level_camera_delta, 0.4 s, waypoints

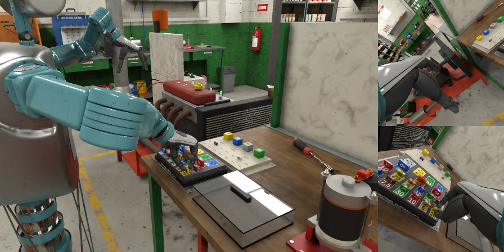R -15 421 756, 8 100 3, 91 -9 41, 1, tips 15 36 123, 16 60 125, 7 45 63. L -239 192 1179, 0 100 0, -87 0 -49, 96, tips 15 12 123, 21 -106 124, 4 -106 125. Base. Camera 480, -1 36 93, 100 2 0

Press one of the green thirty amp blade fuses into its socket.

R493469510500500500502t501497501i499501500m499498509 L500500500 B500500500
